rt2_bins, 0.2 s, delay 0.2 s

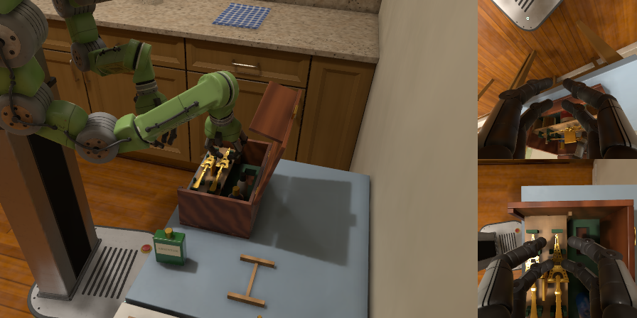R 491 -23 908, 5 36 -93, 99 -13 0, 30, tips 18 -23 147, 18 23 147, -18 13 144, -18 -13 144. L 292 21 885, 26 -24 -94, 67 75 -1, 13, tips 18 15 146, 18 -14 146, -18 -14 146, -18 14 146. Base. Camera 607 -919 1570, -7 79 -61, 99 12 3

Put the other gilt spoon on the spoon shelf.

0 128 128 125 121 127 127 194 128 128 128 128 128 128 128 128 128 128 128 128 128 128 128 128 128 128 228 128 128 128 128 128 128 128 128 128 128 128 128 128 128 128
